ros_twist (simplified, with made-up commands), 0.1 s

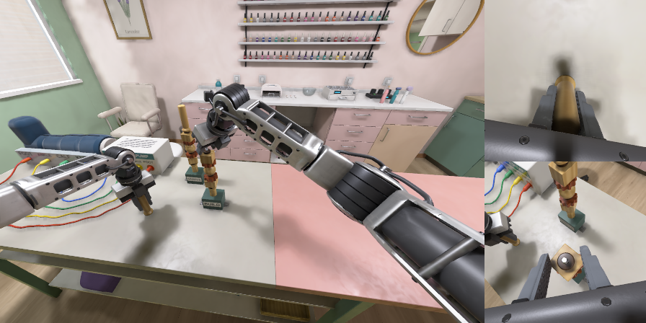R 548 169 266, 40 47 -79, 77 -64 1, 40. L 479 414 47, -1 0 -100, 85 -53 -1, 25. Base. Head 6 36. Camera 127 10 524, 81 9 -58, 11 -99 0

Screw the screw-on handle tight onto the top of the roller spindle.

right_twist: {linear: {x: -0.098, y: -0.113, z: 0.047}, angular: {x: 0.09, y: 0.01, z: 0.00}}
right_gripper: {position: 0.040}
left_twist: {linear: {x: -0.001, y: -0.008, z: 0.171}, angular: {x: 0.00, y: 0.00, z: 0.00}}
left_gripper: {position: 0.000}
cmd_vel: {linear: {x: 0.000, y: 0.000}, angular: {z: 0.00}}
head: {pan: 0.00, tilt: 0.00}
